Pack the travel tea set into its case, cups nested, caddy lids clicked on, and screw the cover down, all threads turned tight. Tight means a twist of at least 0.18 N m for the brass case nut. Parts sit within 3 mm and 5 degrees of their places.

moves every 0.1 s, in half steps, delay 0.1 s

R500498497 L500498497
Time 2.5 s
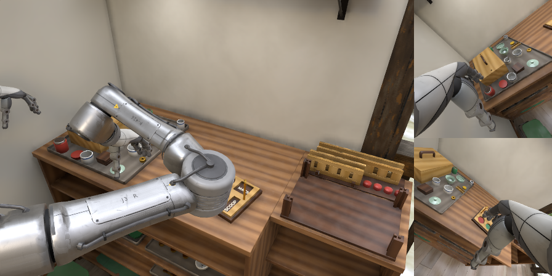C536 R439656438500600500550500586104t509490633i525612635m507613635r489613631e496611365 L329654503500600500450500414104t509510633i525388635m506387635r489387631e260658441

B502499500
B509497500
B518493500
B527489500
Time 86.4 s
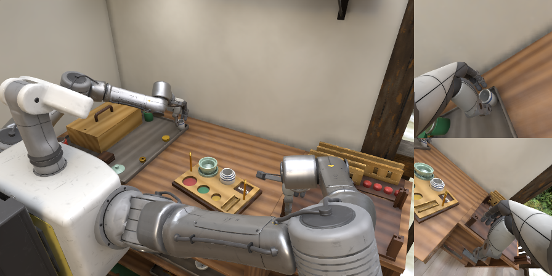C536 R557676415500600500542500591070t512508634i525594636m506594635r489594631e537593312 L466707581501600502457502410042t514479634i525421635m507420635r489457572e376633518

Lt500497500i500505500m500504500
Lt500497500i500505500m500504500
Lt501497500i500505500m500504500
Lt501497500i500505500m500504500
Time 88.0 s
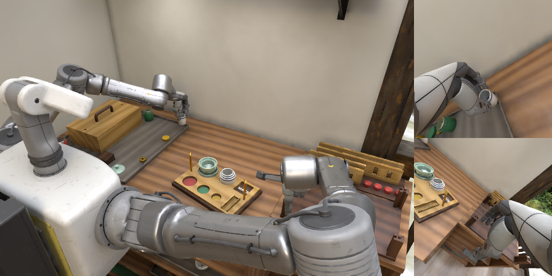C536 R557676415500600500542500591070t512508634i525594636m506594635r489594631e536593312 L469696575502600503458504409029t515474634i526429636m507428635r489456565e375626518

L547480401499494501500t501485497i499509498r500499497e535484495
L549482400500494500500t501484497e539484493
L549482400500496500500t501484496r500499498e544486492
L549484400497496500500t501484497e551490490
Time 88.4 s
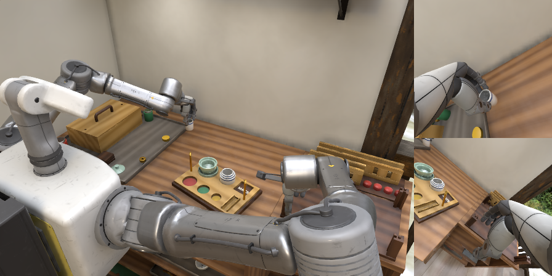C536 R557676415500600500542500591070t512508634i525594636m506594635r489594631e537593312 L479692554501600504462504407029t514474634i526430636m507429635r489455562e380622517

L549484400497494500500t501484496r500498499e556490487
L549482400500494500500t501484496e559488484
L547482398500494500500t502484496e562490482
L547482401499494501500t502484496e569490477
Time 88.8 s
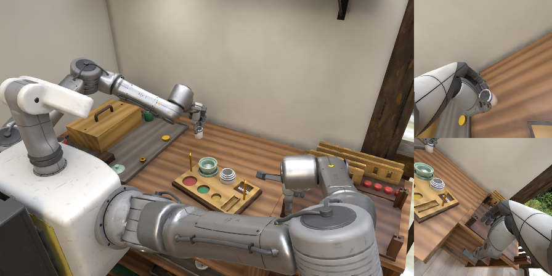C536 R557676415500600500542500591070t512508634i525594636m506594635r489594631e537593312 L490689534501600503466504406028t515474634i526430636m507429635r489453560e390619515

L547482401499494501500t502485496e569490474
L549482400t502485496m499507497e573490470
L549482400500496500500t502485496e574492466
L547482401500494500500t502484497e577492460
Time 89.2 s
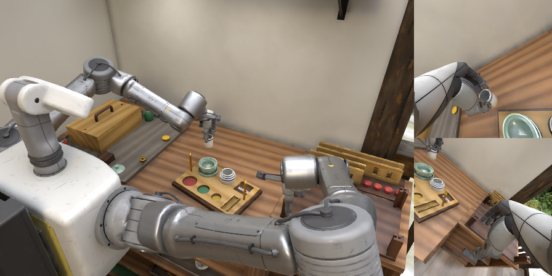C536 R557676415500600500542500591070t512508634i525594636m506594635r489594631e537593312 L500685513501600503470503405028t515474634i526430636m507429635r489453560e404617510

L547482401500494500500t502484497e574494457
L547484401500494500500e577496452
L547486401499494501500e577496446
L540502414e567506450
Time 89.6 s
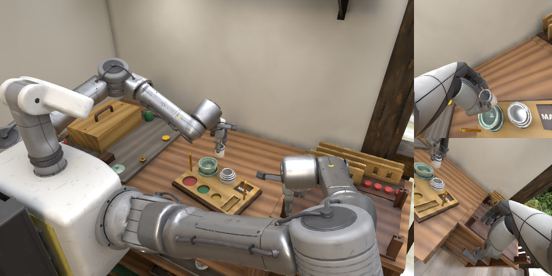C536 R557676415500600500542500591070t512508634i525594636m506594635r489594631e537593312 L511682492501600503474503403028t515474634i526430636m506429635r489453560e420615501

L527530440499498499500e551524463
L512544467
L503540489
L497524497500500500500
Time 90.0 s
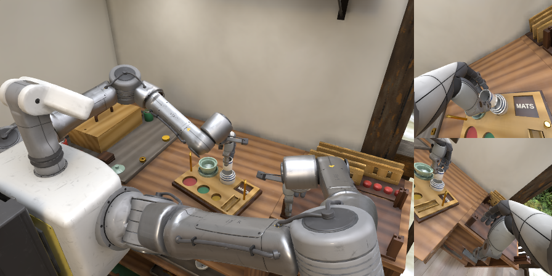C536 R557676415500600500542500591070t512508634i525594636m506594635r489594631e537593312 L516688481501600503476503403028t515474634i526430636m506429635r489453560e430618493

L497510497t502484496m500506498
hold
hold
hold
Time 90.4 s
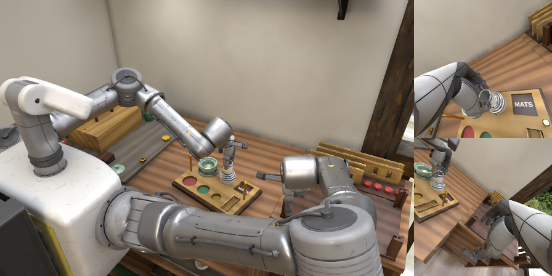C536 R557676415500600500542500591070t512508634i525594636m506594635r489594631e537593312 L516691481500600503476503403028t515474634i526430636m507429635r489453560e431621493

L496498504
L496500504
L497506503
L497510500
L499514499
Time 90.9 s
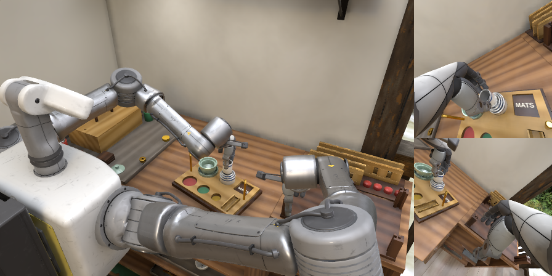C536 R557676415500600500542500591070t512508634i525594636m506594635r489594631e537593312 L516691482500600503476503403028t515474634i526430636m507429635r489453560e431621493

L497516500
L497516500
L496516499
L496516499
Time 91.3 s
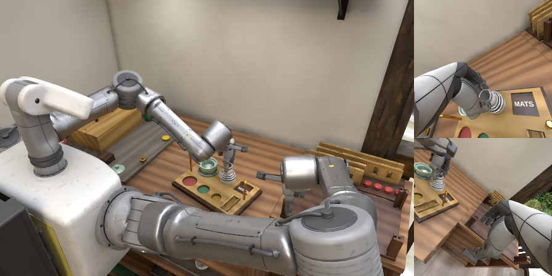C536 R557676415500600500542500591070t512508634i525594636m506594635r489594631e537593312 L516695482500600503476503403028t515474634i526430636m507429635r489453560e431623493

L497516500
L499514499
L499512499
hold
